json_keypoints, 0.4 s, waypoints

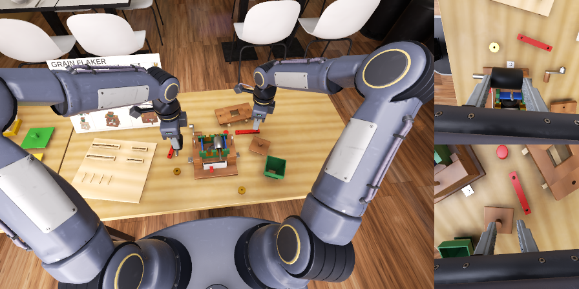R 509 -213 124, -1 0 -100, 93 -38 -1, 32. L 428 84 184, 0 0 -100, 100 -5 0, 49. Base. Camera 42 -8 734, 53 -6 -84, -11 -99 0
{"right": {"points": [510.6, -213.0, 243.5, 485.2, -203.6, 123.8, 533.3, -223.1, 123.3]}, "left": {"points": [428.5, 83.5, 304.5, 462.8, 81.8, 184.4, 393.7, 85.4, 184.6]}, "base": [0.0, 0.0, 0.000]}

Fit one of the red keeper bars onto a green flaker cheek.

{"right": {"points": [544.6, -203.8, 186.4, 517.9, -201.6, 66.6, 569.6, -207.1, 66.2]}, "left": {"points": [440.2, -7.3, 309.2, 470.0, -8.0, 189.3, 410.7, -7.5, 189.2]}}
